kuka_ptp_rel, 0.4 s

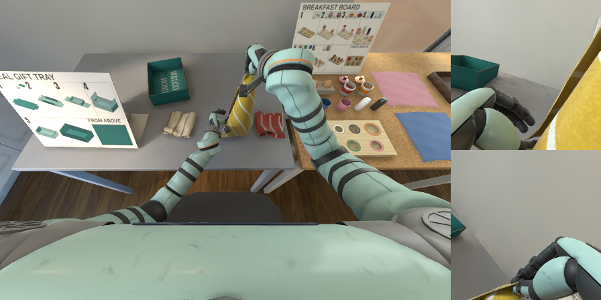R joints 42 19 -25 127 41 -112 71, 500 -70 1102, 45 10 -89, 87 18 46, 0, tips 11 35 105, 18 38 104, 3 38 105. L joints 13 0 -30 86 -38 -36 130, 530 -3 856, 60 -66 -44, -78 -61 -15, 20, tips 13 -23 104, 18 -56 105, 4 -57 105. Torso joints 296. Base. Head 0 60. Camera 95 -1 1403, 43 0 -90, 0 -100 0

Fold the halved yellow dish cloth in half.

R: GRIP(0.3)
L: PTP_REL {A1 0.01, A2 -0.05, A3 0.01, A4 -0.04, A5 -0.03, A6 0.00, A7 -0.02}
L: GRIP(12.9)
L: SET_thumb({thumb_x -0.1, thumb_y -5.6, thumb_z -0.1})
L: SET_index({index_x 0.0, index_y 4.9, index_z 0.6})
L: SET_middle({middle_x 0.0, middle_y 3.6, middle_z 0.0})
